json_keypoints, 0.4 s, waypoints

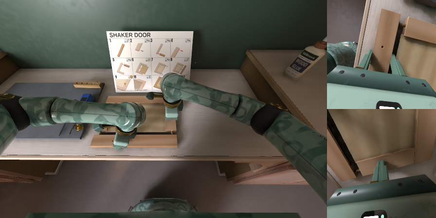R 497 -31 794, 9 1 -100, 100 0 9, 0. L 387 186 778, 0 42 -91, 100 0 0, 50. Base. Head 0 53. Camera 180 0 1270, 61 0 -80, 0 -100 0
{"right": {"points": [485.7, -31.6, 913.1, 486.7, -30.8, 792.7, 506.6, -30.8, 794.5]}, "left": {"points": [386.7, 135.6, 887.0, 421.8, 186.2, 778.2, 352.2, 186.1, 778.0]}, "base": [0.0, 0.0, 0.000], "head": [0.000, 0.922]}

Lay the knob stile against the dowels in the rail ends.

{"right": {"points": [485.6, -31.8, 906.7, 486.1, -30.9, 786.3, 506.0, -30.9, 788.1]}, "left": {"points": [394.6, 135.8, 886.7, 424.7, 186.1, 777.9, 365.4, 185.8, 777.5]}, "base": [0.1, -0.1, 0.000]}
